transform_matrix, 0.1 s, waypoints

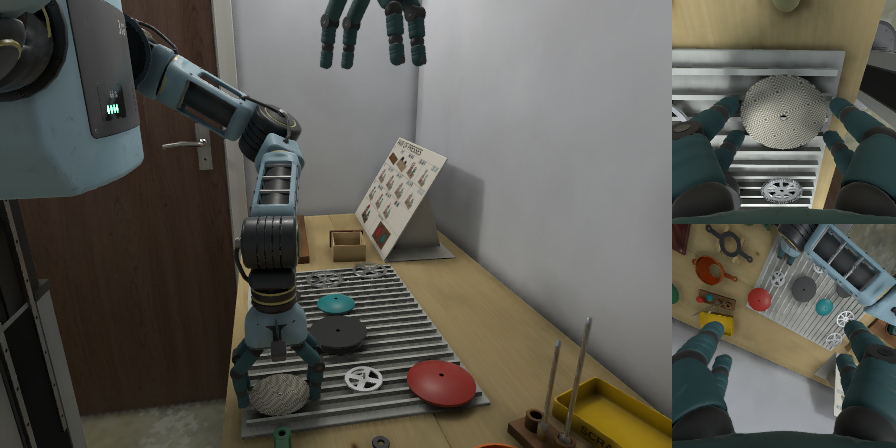R 430 -29 1232, 0 0 -100, -50 87 0, 110, tips 19 -63 131, 19 63 131, -19 63 131, -19 -63 131. L 293 -69 788, 0 0 -100, -100 1 0, 82, tips 19 49 131, 19 -49 131, -19 -49 131, -19 49 131. Base. Camera 284 -582 1201, 17 93 -32, 98 -18 -1
right matrix: -0.868 -0.497 0.000 0.430 -0.497 0.868 0.000 -0.029 0.000 0.000 -1.000 1.232; gripper: 0.110; thumb: 0.019 -0.063 0.131; index: 0.019 0.063 0.131; middle: -0.019 0.063 0.131; ring: -0.019 -0.063 0.131
left matrix: -0.012 -1.000 -0.004 0.293 -1.000 0.011 0.004 -0.069 -0.004 0.004 -1.000 0.788; gripper: 0.082; thumb: 0.019 0.049 0.131; index: 0.019 -0.049 0.131; middle: -0.019 -0.049 0.131; ring: -0.019 0.049 0.131
base: 0.000 0.000 0.000

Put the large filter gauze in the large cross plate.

right matrix: -0.868 -0.497 0.000 0.431 -0.497 0.868 -0.001 -0.029 0.001 -0.001 -1.000 1.232; gripper: 0.109; index: 0.019 0.062 0.131
left matrix: -0.006 -1.000 -0.001 0.293 -1.000 0.006 -0.004 -0.069 0.005 0.001 -1.000 0.789; gripper: 0.067; thumb: 0.019 0.038 0.131; index: 0.019 -0.038 0.131; middle: -0.019 -0.037 0.131; ring: -0.019 0.037 0.131
base: 0.000 -0.001 -0.001
